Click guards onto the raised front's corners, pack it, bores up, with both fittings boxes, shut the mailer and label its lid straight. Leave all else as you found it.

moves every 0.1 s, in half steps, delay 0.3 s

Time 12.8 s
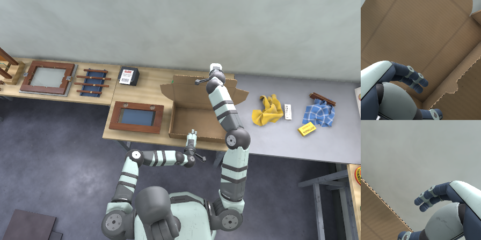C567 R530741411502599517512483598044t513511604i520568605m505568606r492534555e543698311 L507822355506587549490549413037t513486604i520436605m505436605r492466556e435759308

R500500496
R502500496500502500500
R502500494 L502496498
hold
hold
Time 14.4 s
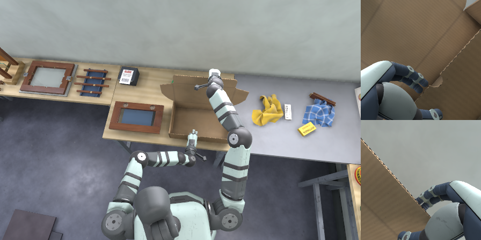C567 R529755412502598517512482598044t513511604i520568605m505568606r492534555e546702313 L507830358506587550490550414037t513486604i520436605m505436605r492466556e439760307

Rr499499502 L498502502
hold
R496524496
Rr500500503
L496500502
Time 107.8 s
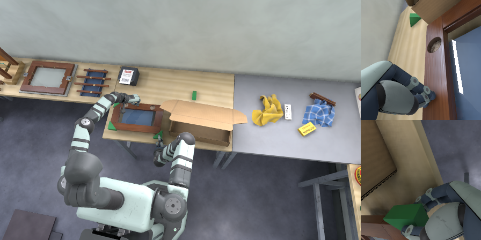C567 R451837362481500598501600500022t513520604i520554605m506554606r491536547e495750327 L413832417501600501412502453000t513459603i520462604m504462603r492464548e370752349

R500502512 Lt502489495i498504498m500504498
R498502512 Lt502487493i498506497m500505497
R496500512 Lt502486493r500499499
R496500512 Lt502485493i498507497m500506497
R494500510 Lt502485493
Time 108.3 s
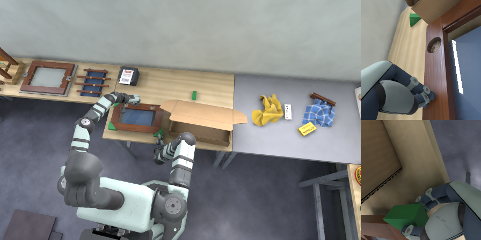C567 R451837366481500598501600500022t513520604i520554605m506554606r491536547e496750326 L413832417501600501412502453000t513459602i519462604m504462603r492465549e370752349

R492500508 L496530488t502488495i498504498m500504498
R492500506 Lt502490495i498502498
Lt502491496i498502499m501503498
Lt503485492i498505497m501506496
hold
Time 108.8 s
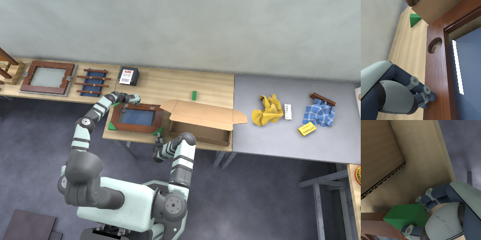C567 R449837368481500598501600500022t513520604i520554605m506554606r491536547e496750326 L414832417501600501411502454000t512458602i519464603m503463603r492464548e371752349

L492530490r500500499
hold
L490530488
hold
R498502502
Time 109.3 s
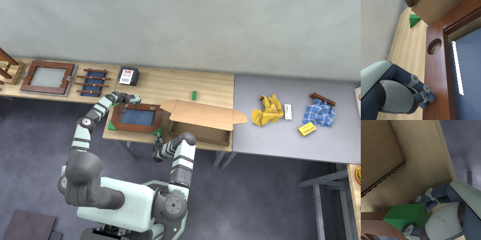C567 R449837368481500598501600500022t513520604i520554605m506554606r491536547e496751326 L415833417501600501411502454000t512455601i518465602m503463602r492464547e371752349

R496502504 L488532488
hold
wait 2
R496502504 Lt503489494m501504498
R492502508
R490500510
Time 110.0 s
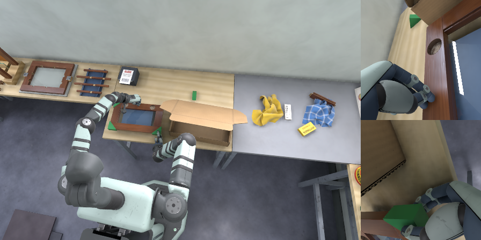C567 R449837369481500598500600500022t513519605i520554605m506554606r491536547e495751326 L415833417502600501411502454000t512455600i518465602m503464602r492464547e371752349

R490500510
R490500512
R488500512 Lt502497499i500500501m500498502r500499498
R489500514i498489497 L488534488t500505502i502496503m500494504
R487500515 Lt499506502i503495503r500500501
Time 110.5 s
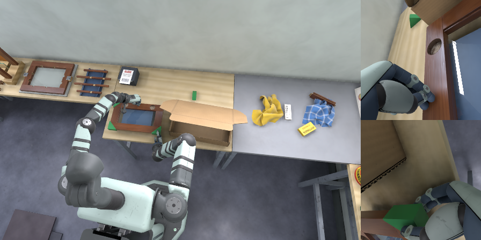C567 R448837369481501598501600500022t514519605i520553605m506553606r491536547e495752326 L415833417501600502411502454000t512454600i518465602m504466600r492464547e371752349

R487500517 Li503495502r500501503
Rt501525492i498490497m499489495 Lt498504501i503496502m500493505r500502504
R487498517 Li503496502
Lt498504500i504495502m499493505r500501502
R487498517 Lt497503500
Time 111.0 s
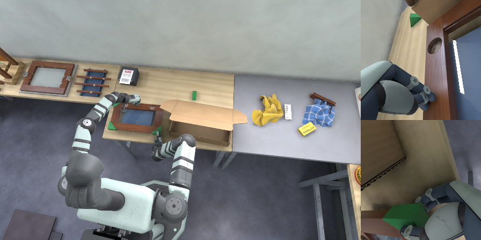C567 R448837370481500598501600500022t514518605i520553605m506553605r491536547e495752326 L414833418501600502412502453000t512457601i519464603m504467600r492464548e372753349

R485498517 Lr500500501
Lt496503500
Li505494502m498492505
Li505494503m498492506
Lt495503500
Li506493503
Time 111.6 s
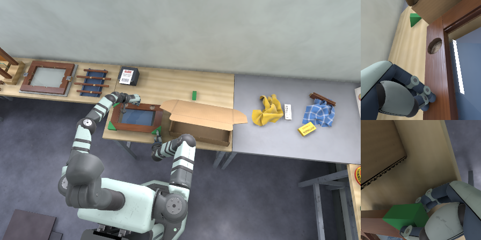C567 R448837370481500598501600500022t514518604i519553605m506552605r491536547e495752326 L414833418501600502412502453000t512458600i519466602m504468600r492465551e372753349

Lm497491506
Rt501525493i499491497
R490498510t500512498i500496499m499495499 Lt494503500
R496496502t499500500i499500500m500499500
R498496500t500499500i499500500m500501500
Ri499500500 Lm496491506
R496496502t500499500i500500499m500500499
Rt500498500i500501500m500501500 Lm496491507
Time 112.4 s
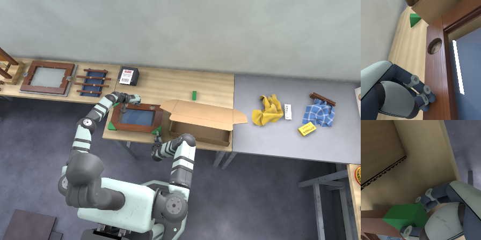C567 R448837370481501598501600500024t514517605i519554605m506554605r491536547e495752326 L415833418501600502411502453000t512458599i519466602m505469600r492465551e372752349

R500498490t500495500i500505500m500505500r500500501
R503498472t499494500i500511500m499511500r500499504
R506494460t499494500i500513500m499513499r500498505 L489522486
R508492458t499498500i501508500m499509500r500498506 L489502486m495490506
R507476464t499500500i501502500m499506500r500499505 L494480488
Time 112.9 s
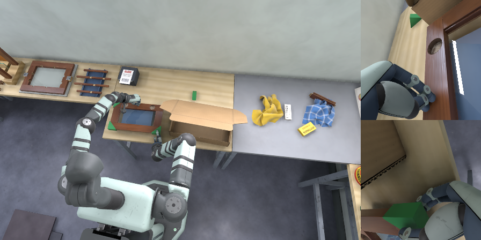C567 R448836369481500598500600500030t514514605i519557605m507557605r491536547e496751326 L414833418502600501411502453000t512458599i519466602m505470601r492465551e371752349

R505452472m499504500 L498460492i505495502
R503432480i500499500m500501500 L500444496
R501424486m500498500e555478486 L502444494m495491506
R502442494e543488486 L502462496
R502472498e524496493 L500482498i501501500
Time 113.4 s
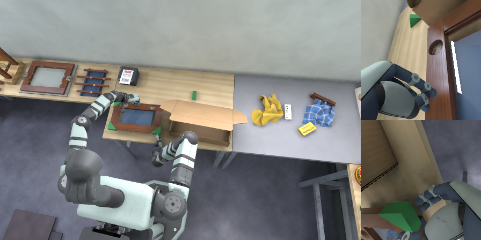C567 R449831360480501598501600499046t513510605i520568605m505570605r491533555e499748326 L413829417500600500412500453000t513457599i523459605m504469601r492465551e367747349

Li500502500
hold
L500500496i499502499
Rr500500501
Li499501500m498498501
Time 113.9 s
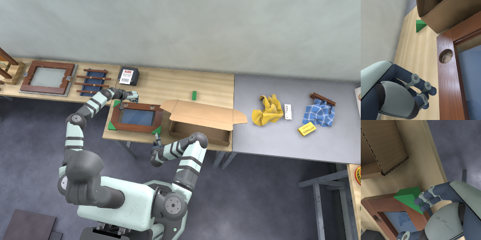C567 R450819359480501598501600499045t513510605i520568605m505568605r491534555e509745324 L413821417500600500412500453000t511457599i523458605m502463606r492465551e364742349

R502500494 L502500496i498501500
hold
R502498498 L500500496
R502498498
hold
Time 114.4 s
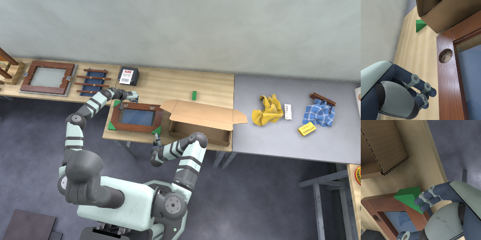C567 R450819358481501598501600500045t513510605i520568605m505568605r491534556e509745324 L413821416500600500412500453000t511457599i522459605m502462606r492465551e364742349

R502496498500500498500t500498500i500502500m500502500 L502490496
R508478502498496492500t500495500i500505500m500505500 L502462496
R516460505495490484500 L502432496m498498500
R520450509495488480500e557524466 L502416496i499502499
R520454507495490482500 L500424494
R512472506498496488500 L500454496
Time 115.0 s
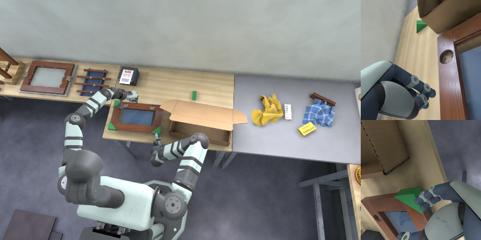C567 R450817359479502598503600499048t513509605i520570605m505570605r491534556e512746322 L413818416500600500411500453000t511457599i521459605m502462606r492465551e363740349

R504490502 Li499501500
hold
R500500498500500500500
hold
hold
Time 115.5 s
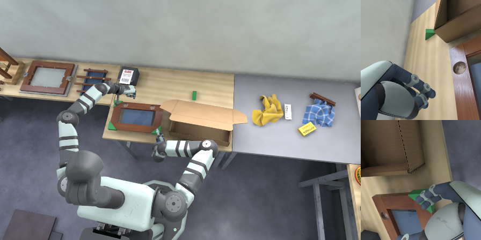C567 R454809361474508596516599496054t513506605i520572605m505573605r491534556e521751317 L413804416500600500412500453000t511457599i521459605m502462605r492465551e360731348

hold
Lm499499500
R498496498 L500498498
L500498498
hold
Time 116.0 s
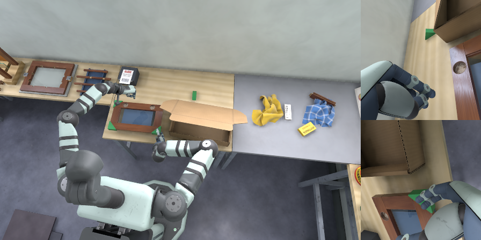C567 R454809361474508596516599496054t513506605i520572605m505573605r491534556e521751317 L413804416500600500412500453000t511457599i521459605m502462605r492465551e360731348

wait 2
B502501503
B509503510
B518505519
L498502504 B527508528
B535511537
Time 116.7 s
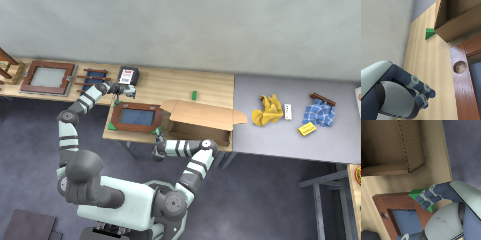C567 R453808361473508596516599496054t513506605i520572605m505573605r491534556e519751319 L412803417500600500412500453000t511457599i521459605m502462605r492465551e359731349

B540513543
B544515547
B548516551
B548516552
B547516552
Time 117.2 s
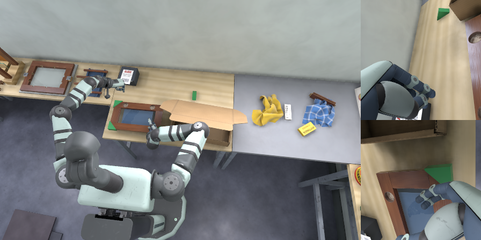C567 R439809380463508592516599498054t513506605i520572605m505573605r491534556e510750343 L392804430500600500418500443000t511457599i521459605m502462605r492465551e348732356

B545516549
B542514545
B535511538
B528509531
B520507522
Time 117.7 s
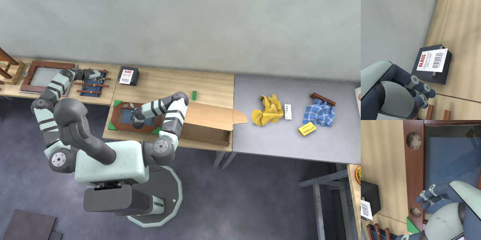C567 R409809406446508584516599501054t513506605i520572605m505573605r491534556e486751384 L353804447500600500430500429000t511457599i521459605m502462605r492465551e323731365

B511504512
hold
hold
hold
hold
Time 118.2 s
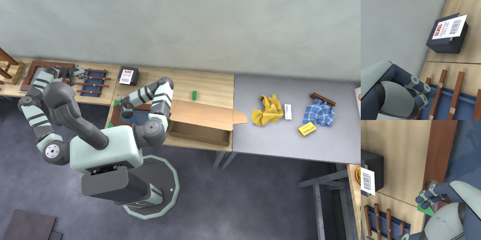C567 R391809417437508578516599503054t513506605i520572605m505573605r491534556e470751403 L331804452500600500438500422000t511457599i521459605m502462605r492465551e310731368

hold
Lm500499500
hold
hold
R517470519497494484500e500468508
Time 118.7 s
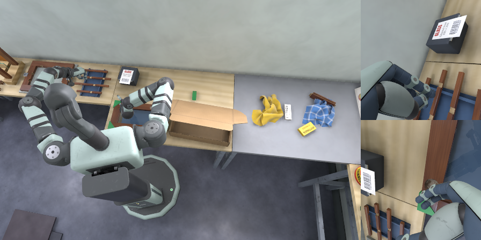C567 R391809417438508578516599503054t513506605i520572605m505573605r491534556e470751403 L331804452500600500438500422000t511457599i521459605m502462605r492465551e310731368

R532444543493488468500e500424510
R542436552490486458500e508406506
R552440550488484452500e512396502
R558450544486482451500e514392491
R560460538484482451500e503400486
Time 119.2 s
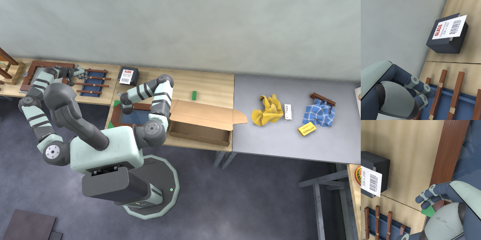C567 R395802423435520574531595501054t513506605i520572605m505573605r491534556e471738405 L331804452500600500438500422000t511457599i521459605m502462605r492465551e310731368

R561468534482484451500e495414484
R561476530480484453500e487426482
R565482527478484453500e479432481
R569486527474484453500e469440481
R571490525472486455500e459450484
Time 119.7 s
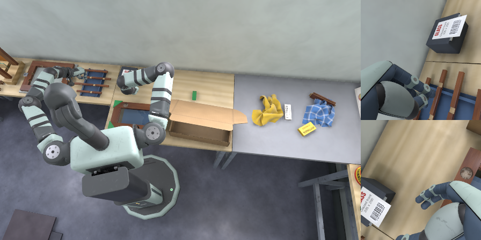C567 R411792434443558558570571497054t513506605i520572605m505573605r491534556e471713401 L332803452500600500438500422000t511457599i521459605m502462605r492465551e310731368

R575494525470486455500e447460486
R577498523468488457500e437470486
R585500523464490459500e432488493
R593504522462494461500e428506499
R599508522461496464500e430532509
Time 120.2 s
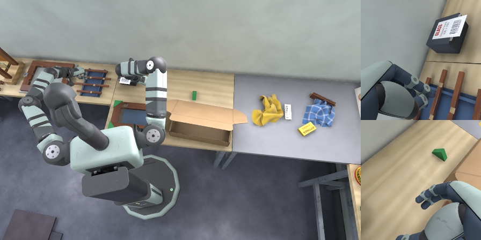C567 R429790440465587536592539495054t513506605i520572605m505573605r491534556e464701397 L332803452500600500438500422000t511457599i521459605m502462605r492465551e310731368

R607510522459498468500e433554517
R613514522459502474500e445576522
R615518520463504481500e467592527
R617526513467506487500
R618532505474508495500
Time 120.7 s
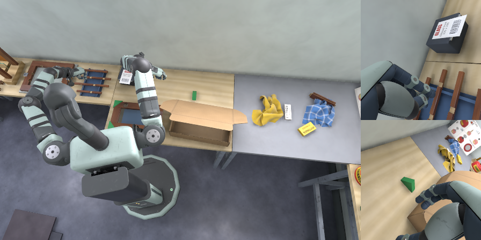C567 R455792446497600500600503492054t513506605i520572605m505573605r491534556e446704397 L331804452500600500438500422000t511457599i521459605m502462605r492465551e310731368

R614540498478506501500
R610548488484504505500
R601560478490504508500
R591570468494502510500 Lm500500499
R581580461498500512500
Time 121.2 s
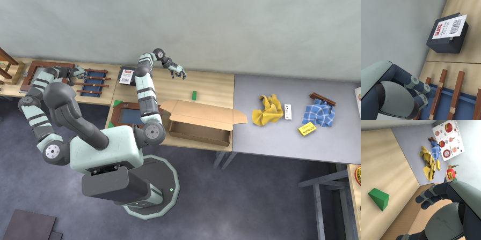C567 R486800449505596471599492488054t513506605i520572605m505573605r491534556e447728404 L331804452500600500438500422000t511457599i521459605m502462605r492465551e310731368

R557564466500500508500 Lt495505501
R525530481
hold
R496496496
hold
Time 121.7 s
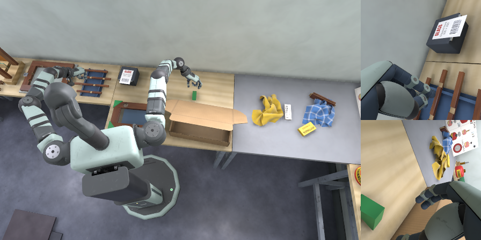C567 R509819442496594465599500487054t513506605i520572605m505573605r491534556e465738405 L332803452500600500438500422000t511457598i521459605m502462604r492465551e310731368

R500510494502498502500
R502534494502496502500
R502550496500494500500
R500552496500494500500
R500546496502496500500
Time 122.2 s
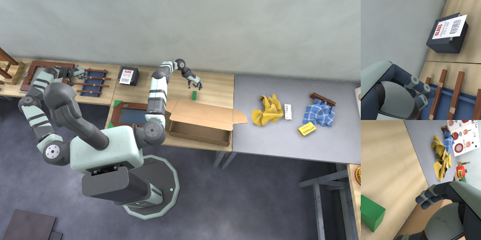C567 R508821442496594466599500488054t513506605i520572605m505573605r491534556e465739405 L332804452500600500438500422000t511457598i520459605m502462604r492465551e310731368

R500540496
R500532498502498500500
R500528496
R500528496 Lm501500500
R500528496
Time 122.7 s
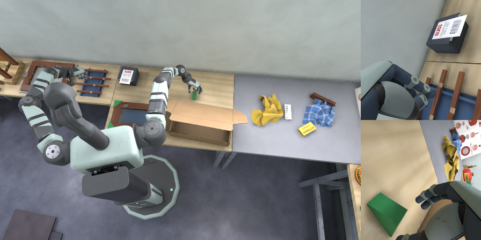C567 R509833442497594466600500491054t513506605i520572605m505573605r491534556e465749404 L332804452500600500438500422000t511457598i520459605m502462604r492465551e310731368

R500520496500500500500
R500508496 Li500501500
hold
hold
hold
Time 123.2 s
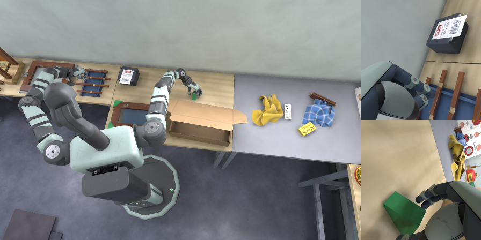C567 R509842442497594466600500492054t513506605i520572605m505573605r491534556e465759402 L332804452500600500438500422000t512457598i521459605m503462604r492465551e310731368

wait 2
R502496494
hold
Li501500500
Lm499500500
hold
Rt500504500i500497500m500497500
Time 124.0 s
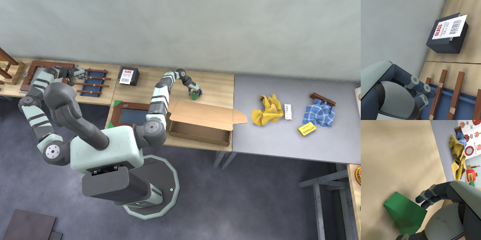C567 R509841442497594466600500492054t513506605i520572605m505573605r491534556e465759402 L332804452500600500438500422000t512458598i521460605m503462604r492465551e310731368

Rt500505500i500495500m500495500
Rt500505500i500495500m500495500 Li499500500
Rt500504500i500495500m500495500
Rt500504500i500495500m500495500
Rt500504500i500495500m500495500 Lm501500500
Rt500504500i500495500m500495500
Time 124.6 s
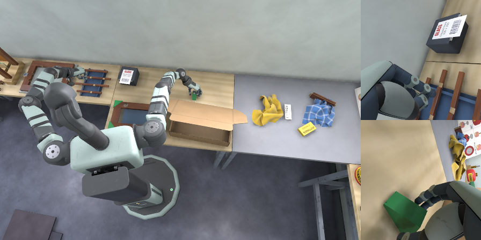C567 R509841442497594466600500492046t513510605i520568605m505568605r491534556e465759402 L332804452500600500438500422000t511458598i522460605m502462604r492465551e310731368

Rt500504500i500495500m500495500
Rt500504500i500495500m500495500
Rt500504500i500495500m500495500
Rt500505500i500495500m500495500
Rt499505500i500495500m500495500
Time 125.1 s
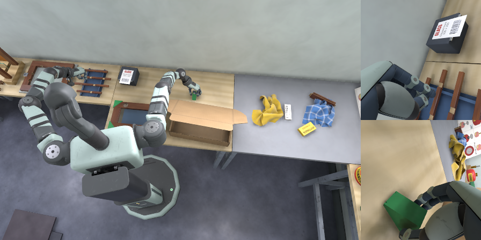C567 R509841442497594466600500492033t513515605i520561605m505561605r491534556e465759402 L332804452500600500438500422000t512458598i521459605m503462604r492465551e310731368

Rt500502500i500499500m500499500
Rt501510497i499496498m500497498r500500499
Rt502519494i498492497m500493496r500500497
Rt502524492i498489496m500490495
Rt502522493r500500497 Lt494505501
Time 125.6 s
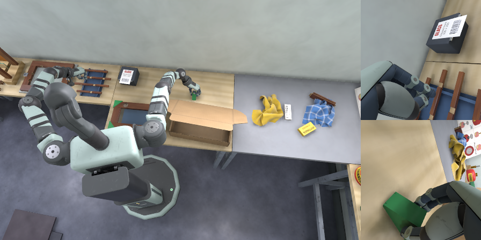C567 R509841442497594466600500492025t513518605i520556606m505556606r491534556e465759402 L332804452500600500438500422000t512458598i521459605m503462604r492465551e310731368

Ri499488496m499489496r500500498
Rr500500498
Rr500500498
Li501500500
Rm500490496r500501498
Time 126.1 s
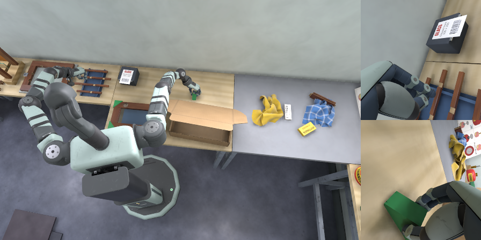C567 R509841442497594466600500492022t513521604i520555605m505555604r491534552e465759402 L332804452500600500438500422000t512458598i521459605m503462604r492465551e310731368

hold
Lm499500500
Rr500501498
hold
R500490496 Li499500500m500499500
R498476496
R498458496
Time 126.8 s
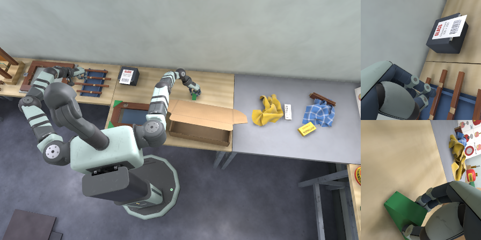C567 R509841442497594466600500492022t513520604i520555605m505555605r491535548e465759402 L332804452500600500438500422000t511458598i522459605m503463604r492465551e310731368

R500444494
R500432494
R500426496
R500442496
R500470496 Li500501500m501500500
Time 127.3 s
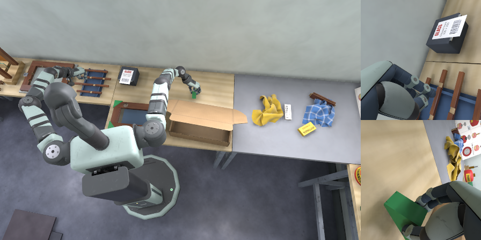C567 R509834442497594466600500492022t513520604i520555605m505555605r491535547e465749404 L332804452500600500438500422000t511458598i521459605m503462604r492465551e310731368

Lt495504502
hold
hold
hold
hold
